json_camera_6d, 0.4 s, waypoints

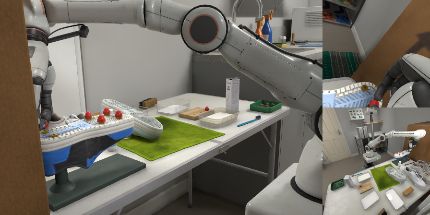R -267 43 709, 4 97 25, 5 25 -97, 2, tips 25 49 155, 26 81 157, 9 65 89, -14 61 80, -31 59 72. Base. Camera 1072, -3 -97 -24
{"arm": {"position": [-0.267, 0.043, 0.709], "rotation": [0.998, -0.050, 0.037, 0.048, 0.248, -0.968], "gripper": 0.002, "thumb": [0.025, 0.049, 0.155], "index": [0.026, 0.081, 0.157], "middle": [0.009, 0.065, 0.089], "ring": [-0.014, 0.061, 0.080], "little": [-0.031, 0.059, 0.072]}, "base": [0.000, 0.000, 0.000]}

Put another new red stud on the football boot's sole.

{"arm": {"position": [-0.267, 0.050, 0.711], "rotation": [0.976, 0.019, -0.215, -0.213, 0.250, -0.944], "gripper": 0.000, "thumb": [0.026, 0.056, 0.152], "index": [0.027, 0.076, 0.154], "middle": [0.009, 0.065, 0.089], "ring": [-0.014, 0.062, 0.079], "little": [-0.030, 0.058, 0.073]}, "base": [0.000, 0.000, 0.000]}
